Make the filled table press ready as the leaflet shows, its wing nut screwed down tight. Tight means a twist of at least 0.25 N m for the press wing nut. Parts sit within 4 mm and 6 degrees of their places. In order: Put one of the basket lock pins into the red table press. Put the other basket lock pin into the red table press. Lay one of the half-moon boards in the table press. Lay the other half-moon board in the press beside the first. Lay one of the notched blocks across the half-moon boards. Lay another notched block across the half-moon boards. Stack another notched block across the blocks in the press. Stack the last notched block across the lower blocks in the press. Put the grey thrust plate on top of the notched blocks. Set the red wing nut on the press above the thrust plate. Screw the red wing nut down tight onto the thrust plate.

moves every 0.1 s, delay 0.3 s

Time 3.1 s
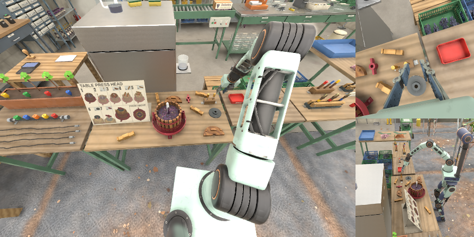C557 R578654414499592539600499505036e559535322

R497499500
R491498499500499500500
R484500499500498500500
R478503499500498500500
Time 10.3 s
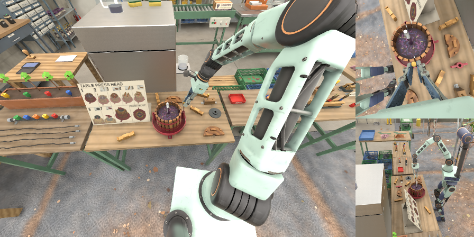C557 R511636368461592495492502600015e556518305

R500520499500500500500
R500516499
R500509500
R500505500
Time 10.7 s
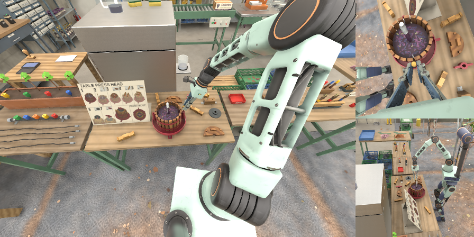C557 R511644368461592495492502600015e557521309

hold
hold
hold
R500500500500500500519
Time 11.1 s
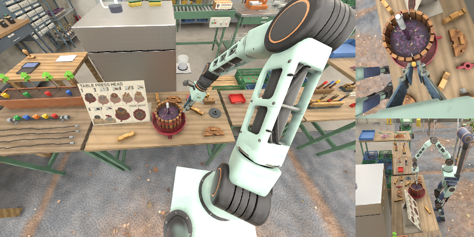C557 R511650368461592495492502600015e558524311

hold
hold
hold
hold
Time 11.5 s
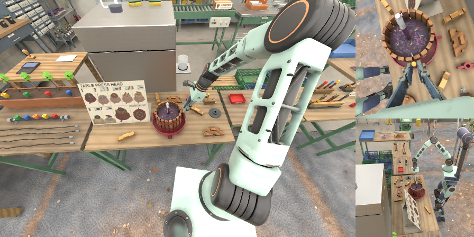C557 R510650368461592495492502600025e558524311

hold
R500498500
R500496500
R500490500
R501480501500501500500
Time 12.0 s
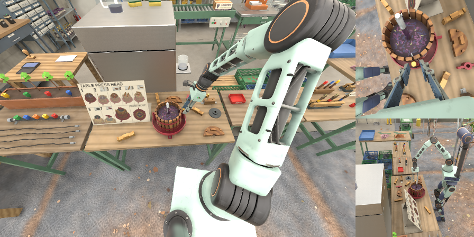C557 R511650368461592495492502600034e558524311

R504475504500505500500
R509477509500512500500
R514483514500520500500
R518490518500526500500
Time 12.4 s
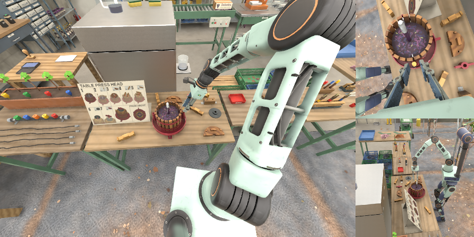C557 R511642368461592497495502600034e557520307

R521496521500529500500
R522500523500530500500
R523501523500532500500
R523502523501532500500
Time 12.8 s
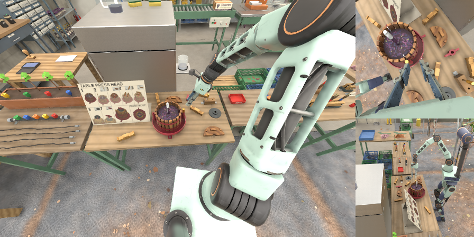C557 R518637376462592510530502595034e556516302

R523503522501531500503
R523505522501531499503
R523505523501531499500
R522506522500531499500
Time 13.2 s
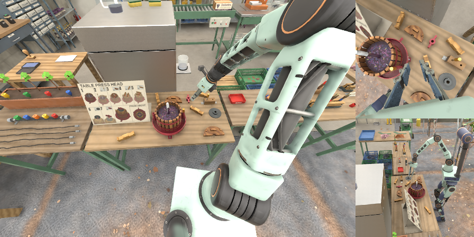C557 R528638386471592527570502571034e553515302

R523507522500531499500
R523508522500531499500
R523509522501532499500
R521510521501531499500
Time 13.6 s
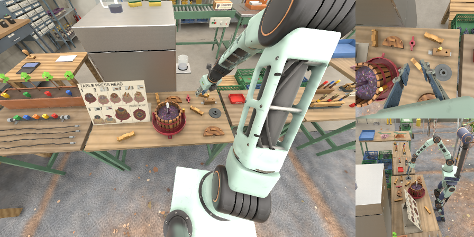C557 R536640394484592536593501537037e548516304

R520512520500530499500
R520514519500529499500
R519516518501525499500
R518518516501519499500
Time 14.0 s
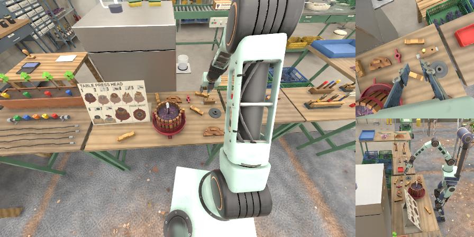C557 R546644404502592539600501491037e535521311

R515517513500511499500e487524517
R508511507500504500500
R503505503
hold
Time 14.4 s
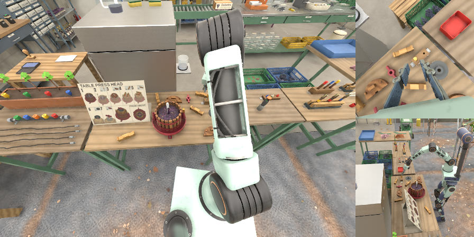C557 R554651412516592536591500459037e523532320

hold
R500500500
hold
hold
R500503500
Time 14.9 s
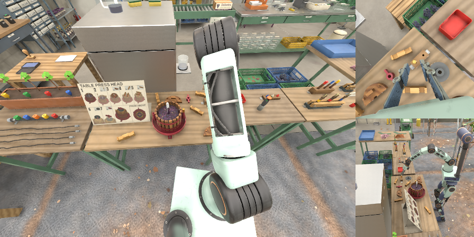C557 R555653413516592536591500458037e522535323

R499507501
R499514502
R499519503
R500521503
R501519504
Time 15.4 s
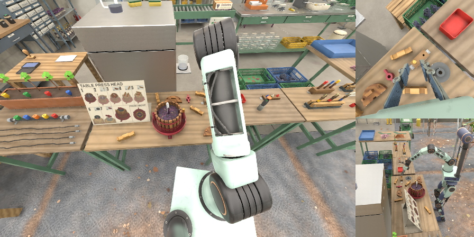C557 R555656414516592536591500458037e522537324

R502513503
R501508502
hold
hold
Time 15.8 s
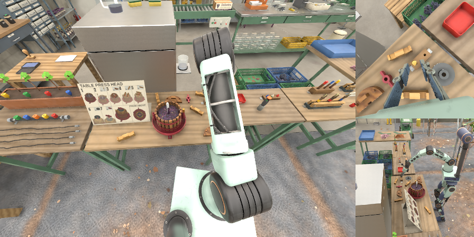C557 R555664415516592536591500458037e522542327

R500500500500500500463
hold
hold
hold
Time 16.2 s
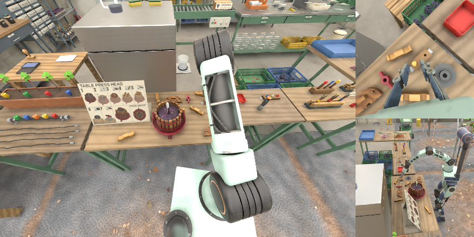C557 R555665415516592536591500458037e523543328

hold
hold
hold
hold
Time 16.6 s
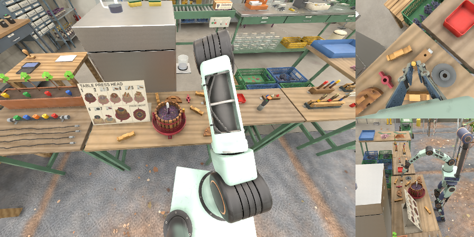C557 R555665416516592536591500458015e523543328

R500498500
R500493500
R500481500
R500469500
R500460499
R498456499500501500500
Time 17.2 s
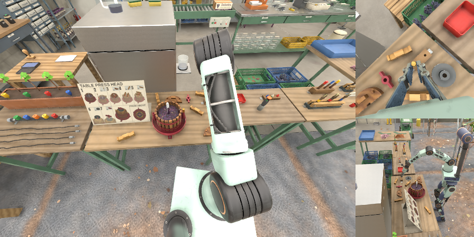C557 R555663415516592536591500458015e523541327

R492456497500504500500
R484458493500506499500
R471463486500510499500
R460469481500513500500
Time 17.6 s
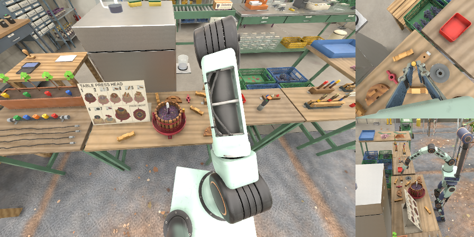C557 R555648415516592536590501457015e522534322

R452475478500515500500
R450480476500516500500
R449484475500517500500
R447484474500517500500e459506473
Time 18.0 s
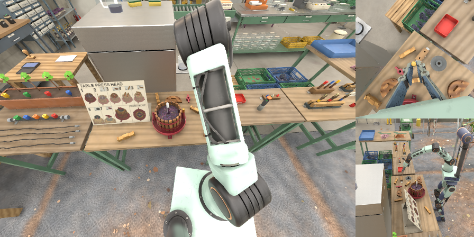C557 R541631408522592533582501443015e505526308

R446486475499516500500
R446488475500516500500
R449491475500516500500
R448492475500515501500
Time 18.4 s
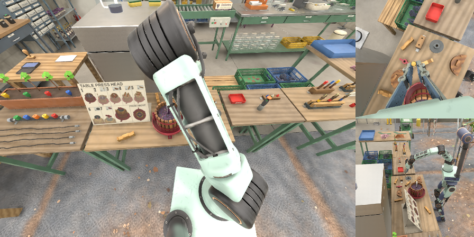C557 R520623397529592527566501425015e488527296

R447492475500515501500
R448493475500515500500
R448494475500516500500
R447495474500516500500
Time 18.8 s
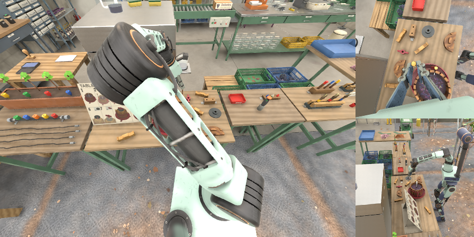C557 R497618385534592520547502412015e478531287

R447497474500515500500
R448500475500514501500e482521496
R451506476500512501500e483521498
R460513480500508500500
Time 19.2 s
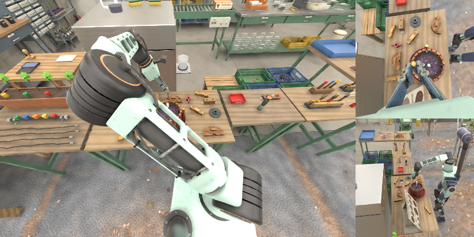C557 R475616374538592512525502403015e470538282

R475520487500504501500
R488525493499502501500
R498522498
R501515500
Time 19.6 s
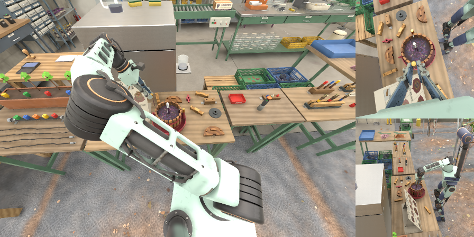C557 R455619364540592506510502400015e464546280

R501508500
R500504500
R500503500
hold
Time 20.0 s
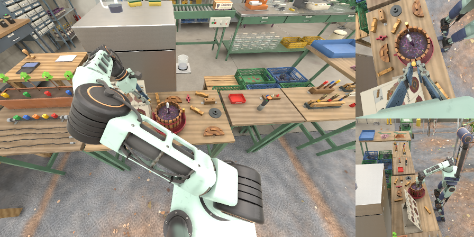C557 R454627362539592505508501400015e463548281

hold
hold
R500501500
R501503500
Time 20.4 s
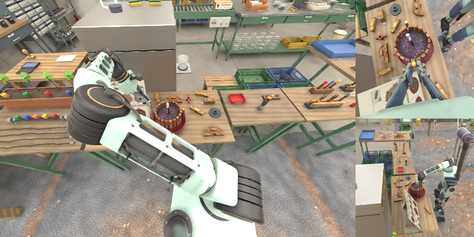C557 R454629363539592505508502400015e462549281

R502505500
R502505500
R501505499
R500506499
R500506500
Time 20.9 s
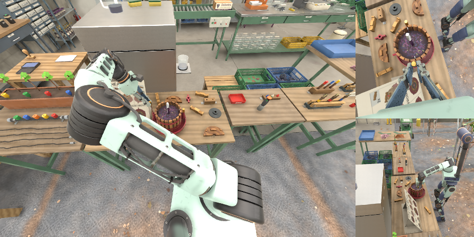C557 R455630363539592505508502400015e462549281

R500505500
R501505500
R500505500
R500505500499500500500
